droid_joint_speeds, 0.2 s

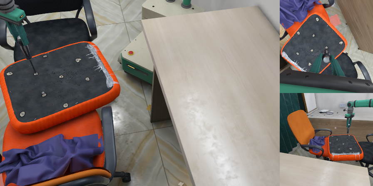R joints 39 83 -94 56 86 -83 11, 798 -163 860, 0 0 -100, 11 -99 0, 35. Camera 1284 775 1684, -51 -33 -79, -55 83 1

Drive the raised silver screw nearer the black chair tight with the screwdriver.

[0.01, -0.02, 0.05, 0.02, -0.05, -0.03, 1.34, 0.80]
